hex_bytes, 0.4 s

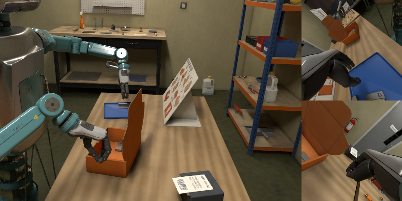R -143 495 730, 14 99 1, 99 -14 4, 0, tips 14 42 123, 21 51 125, 4 51 125. L -130 549 1413, 1 100 0, -28 1 96, 39, tips 15 -20 124, 21 -74 126, 4 -74 126. Base. Camera 657, 1 38 93, 100 -4 0

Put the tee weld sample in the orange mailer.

800800800800800800FFF800800800800800800800800800770B138C07FF80BAEC972800800800800800800800800800800800800
